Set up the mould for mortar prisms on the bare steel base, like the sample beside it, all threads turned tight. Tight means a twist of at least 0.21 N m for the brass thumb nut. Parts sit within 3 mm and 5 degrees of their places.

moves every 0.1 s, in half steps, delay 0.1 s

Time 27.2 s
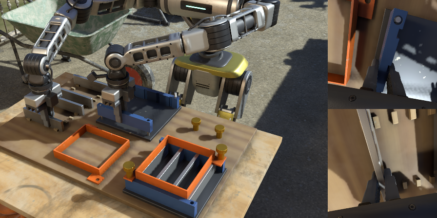C535 R404695504500600500549500587010e425621571 L464689501500600500549500587016e534620509

L500514500
L500508500
L500502500
hold
hold
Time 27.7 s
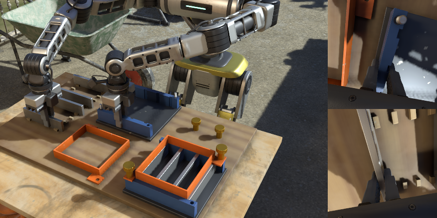C535 R404695504500600500549500587010e425621571 L463692501501600500549500587016e533622509

L500502500501500502515
hold
hold
hold
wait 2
R500480500 L500482500
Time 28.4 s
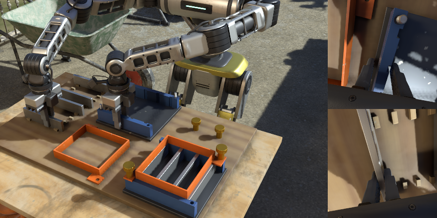C535 R404695504500600500549500587010e425621571 L463692501500600500549500587031e534623509

R503458501 L504462500500498500500
R510426498498506501500 L523442498500494500500
R523410500501512502500 L547438493500486500504
R544424498501524502500e502446510 L575458489500478500500
R564456500501532502500e503456507 L593484487500474500503
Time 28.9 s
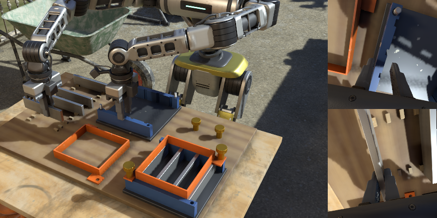C535 R406684504501600499551500586010e424614574 L466683500500600500546500589031e540615505

R571480501501536502500e503468507 L603496485502470499500
R570488499500536500500e506474500 L603498485502470499500
R570492499500538500500e511474496 L604500487502470499500
R571492501503538501500 L603500485499470498505
R571492501503538501500 L603498485499470498500e595482492
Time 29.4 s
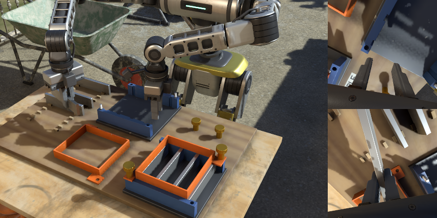C535 R425676504500600500577500563010e425605575 L495680496499600500519500598037e566609495

R570490499500536500500 L603498485502470499500e596484499
R571492501500536500500 L604498487502470499500
R571492501500538500500 L604498487500472500504
R571492501503538501500 L601498486499472498500
R570492499503538501500 L593498487499472498500
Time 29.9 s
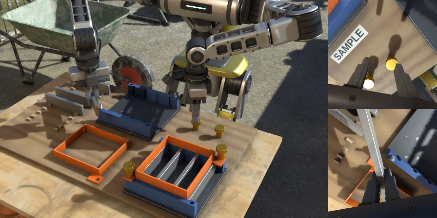C535 R444675504500600501594500533010e430600572 L523679492499600500491500600046e593606494

R571492501502536499500 L573500490500478500500
R571492501500536500500 L550500492502486499500
R571492501500538500500 L526500497501494497500
R571492501502538499500
R571492501502536499500e541480478
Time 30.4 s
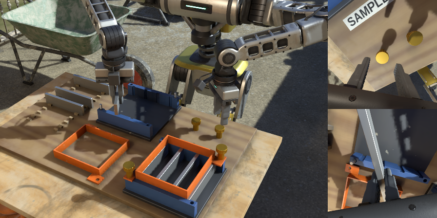C535 R464673504500600501600500498010e437595566 L540679489500600500474500596046e610608499

R570492499502536499500
R570492499502538499500
R568494500500536500500
R565508502500534500500
R554524501502528499500
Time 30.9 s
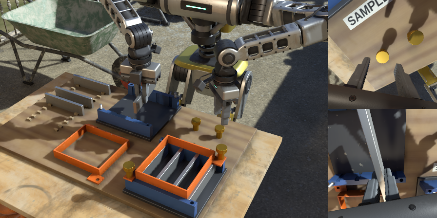C535 R483672504501600502593500464010e448591561 L540679489500600500474500597046e610608499

R532534501502516499500
R511534500
R501522502
hold
hold
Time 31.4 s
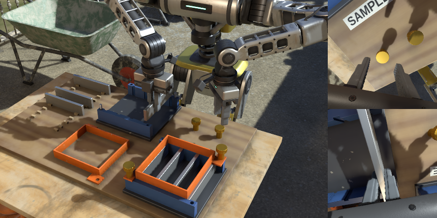C535 R490680504501600502588500452010e453593556 L540679489500600500474500597046e610608499

hold
hold
R500502500502500499500
R498508501
R498508501
R499502498
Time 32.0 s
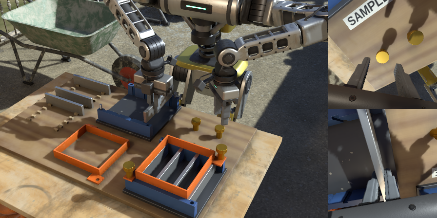C535 R490682504501600503588501452010e453594556 L540679489500600500474500597046e610608499

R499502498
R500504500498500501500
R501514502
R501524502498500501500
R501532502
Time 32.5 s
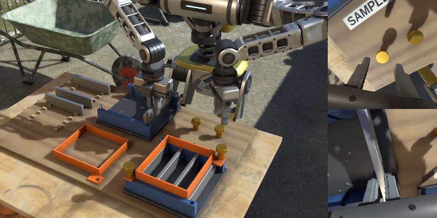C535 R490685504500600501588500452010e454595556 L540679489500600500474500597046e610608499

R501532502
R501524502
R500514500
R500504500
hold
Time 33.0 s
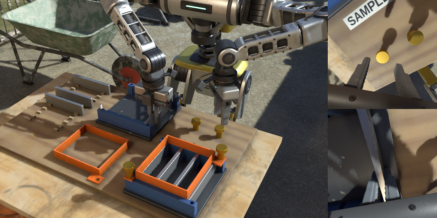C535 R490692504500600501588500452010e454599554 L540679489500600500474500597046e610608499

hold
R501502502500500500517
hold
hold
R500500500
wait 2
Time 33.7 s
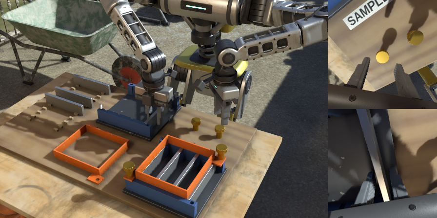C535 R490692504500600500588500452027e454599554 L540679489500600500474500597046e610608499

R500480500
R498456501
R492428501500496500500
R481412505500488500500e484452532
R462426512500476500500
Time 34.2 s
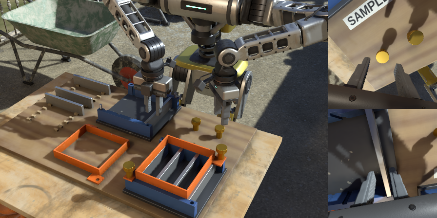C535 R489681504500600500589500454027e453595556 L540679489500600500474500597046e610608499

R447454518500466500500
R438482517502462499500
R438500517502462499500
R439508519500462500500
R439508519500462500503
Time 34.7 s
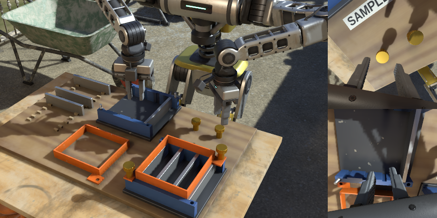C535 R474673509500600501599500485027e442590566 L540679489500600500474500597046e610608499

R438506517500462500500
R439508519501462502500
R439508519501460502500
R440506518500460500500
R438506517500462500500
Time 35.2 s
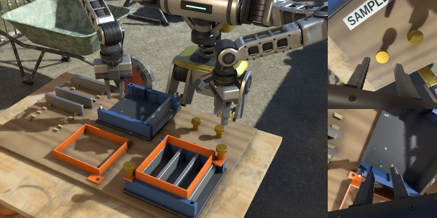C535 R459675513500600500598500517030e431594574 L540679489500600500474500597046e610608499

R438506517500462500500e471510532
R438508517500462500500e474510533
R440506518500462500500
R439508519500462500500
R438506517500460500503e468534535
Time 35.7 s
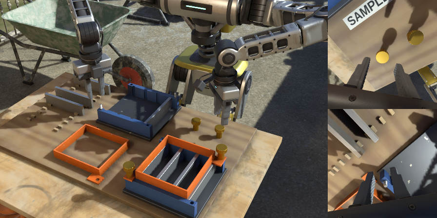C535 R441676519500600500584500554030e422598584 L540679489500600500474500597046e610608499

R439506519500460500500
R439508519500462500500
R442506517500462500500
R444506516501464502500
R454504513501472502500
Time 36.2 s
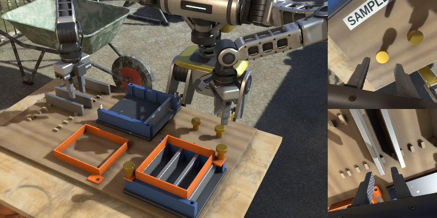C535 R424678524500600500559500581033e416605593 L540679489500600500474500597046e610608499

R469504507500480500500
R484502504
hold
hold
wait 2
R497518503
